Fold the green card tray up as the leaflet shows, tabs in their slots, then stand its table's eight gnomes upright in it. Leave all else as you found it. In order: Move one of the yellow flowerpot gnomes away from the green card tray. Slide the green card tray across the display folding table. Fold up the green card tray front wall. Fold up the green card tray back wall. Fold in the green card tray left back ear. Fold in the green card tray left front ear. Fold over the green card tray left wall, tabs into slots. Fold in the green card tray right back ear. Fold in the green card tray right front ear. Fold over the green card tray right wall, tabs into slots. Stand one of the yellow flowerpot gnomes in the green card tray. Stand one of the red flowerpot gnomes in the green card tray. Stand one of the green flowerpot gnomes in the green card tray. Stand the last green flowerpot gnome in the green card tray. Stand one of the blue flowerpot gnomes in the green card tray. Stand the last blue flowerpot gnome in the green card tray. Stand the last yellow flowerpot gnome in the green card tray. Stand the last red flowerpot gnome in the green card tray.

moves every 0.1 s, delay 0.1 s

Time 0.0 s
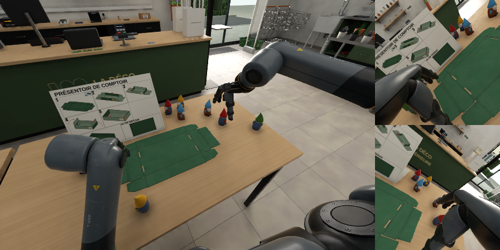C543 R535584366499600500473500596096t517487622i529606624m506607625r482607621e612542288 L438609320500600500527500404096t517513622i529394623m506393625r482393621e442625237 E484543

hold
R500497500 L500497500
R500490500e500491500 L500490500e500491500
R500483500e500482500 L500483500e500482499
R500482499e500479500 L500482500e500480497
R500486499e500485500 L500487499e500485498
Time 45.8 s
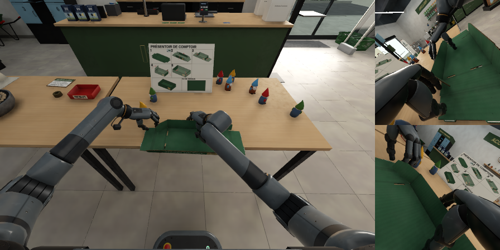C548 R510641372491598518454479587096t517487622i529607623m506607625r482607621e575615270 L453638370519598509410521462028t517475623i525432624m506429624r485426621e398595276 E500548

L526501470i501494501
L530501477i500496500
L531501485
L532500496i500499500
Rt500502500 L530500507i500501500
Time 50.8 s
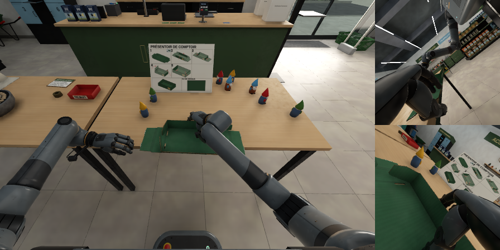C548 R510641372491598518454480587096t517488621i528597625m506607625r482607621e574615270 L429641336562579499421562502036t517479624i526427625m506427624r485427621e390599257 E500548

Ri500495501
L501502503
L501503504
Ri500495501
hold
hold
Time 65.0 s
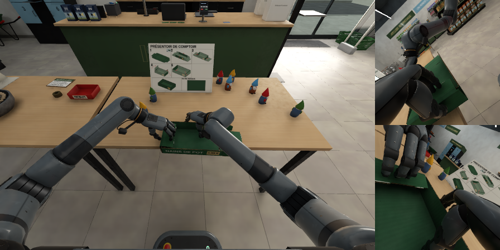C548 R508640371487598515440481577094t517491622i528597626m506607625r482607621e579611273 L473632350520598501402520504039t517481624i526426625m506425624r485426621e396594276 E500548

Ri500498500 L499502500
R500509499501498500500i500499500 L502503497499499497500m500502500
R500514499501497500500 L505504494497498494500
R501516498i500499501 L505506495498499495500
Rt500502500 L503509498
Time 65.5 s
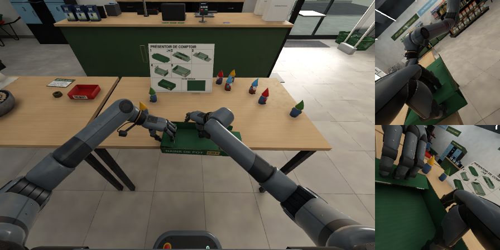C548 R507640371487598515438480576095t518491622i528597626m506607625r482607621e579611274 L474633348526597500403526502040t516482624i526426625m506427625r485426621e397595275 E500548

Ri500500499 L501511501499500502500t501498500m500500499
Ri500499499 L500512501499500504500
Ri500501499 L500509501m500499500
R502515499t501502501i500503499 Lt500497500
R502515499501499501500i500505498
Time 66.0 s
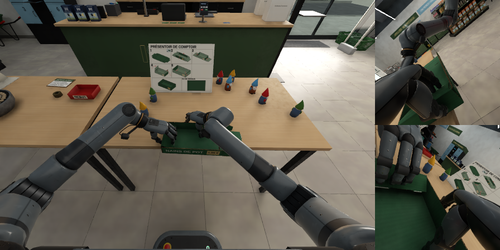C548 R507640371488598514438481576096t517490622i528598626m506607625r482607621e579610275 L474636348524597499403524501040t517482624i526426625m506426624r485426621e397596275 E500548

Ri501506498
Ri501507497 Lm500500501
Ri501507497
Ri501507497
Ri501507497
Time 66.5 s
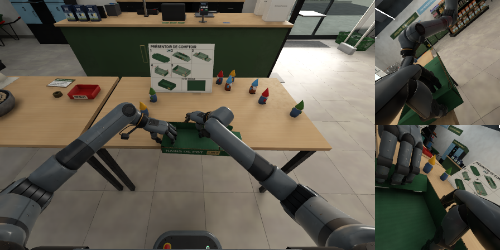C548 R508641371488598514437482576096t518491622i529602625m506607625r482607621e580610275 L474636348524597500403524501040t517481624i526426625m506425625r485426621e397596275 E500548

Rt500501500i501507497 L500503502500500502500m500500499
L499505502500500506500t500497499
L498508502499500510500
Ri501505498 L497510502499500512500m500501500
Rt500501500 L496509502500500511500
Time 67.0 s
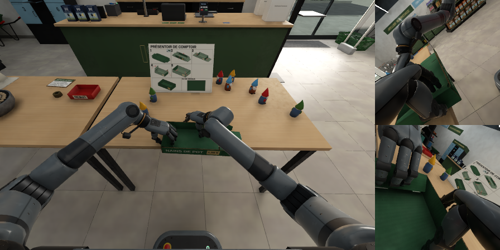C548 R508641371488598514437482576096t518492622i529606623m506607625r482607621e580610275 L474638348514599499401514502037t517479623i526425625m506425624r485426621e397595276 E500548

L496506502500500507500t500502500m500502500
R501515499i500501500 Lt500502501i500501499
Ri500498501 Lt500502501
R501515500
Ri500498501
hold
